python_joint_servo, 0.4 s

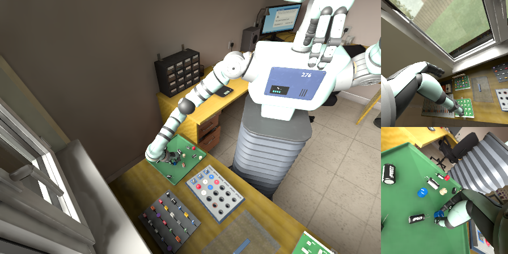R joints 12 46 -11 54 114 -127 -108, 265 -487 20, 0 0 -100, -71 71 0, 8, tips 13 23 105, 13 50 105, 5 37 62. L joints 144 27 -83 58 146 -118 103, 399 -79 740, 0 0 -100, -100 0 0, 81, tips 13 10 103, 18 -89 104, 3 -90 105. Torso joints 400. Base. Camera 777 -187 875, -67 -25 -70, -30 95 -5
right.servo_j([0.210, 0.799, -0.189, 0.935, 1.985, -2.221, -1.881])
right.gripper.move(0.008)
right.move_thumb(0.013, 0.023, 0.105)
right.move_index(0.013, 0.050, 0.105)
right.move_middle(0.005, 0.037, 0.062)
left.servo_j([2.519, 0.467, -1.441, 1.018, 2.555, -2.056, 1.799])
left.gripper.move(0.081)
left.move_thumb(0.013, 0.010, 0.103)
left.move_index(0.018, -0.089, 0.104)
left.move_middle(0.003, -0.090, 0.105)
torso.move(0.400)
base.move(0.000, 0.000, 0.000)

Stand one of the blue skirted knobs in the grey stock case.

right.servo_j([0.204, 0.804, -0.190, 0.951, 1.995, -2.225, -1.868])
right.gripper.move(0.000)
right.move_thumb(0.014, 0.030, 0.103)
right.move_index(0.014, 0.045, 0.104)
right.move_middle(0.005, 0.037, 0.058)
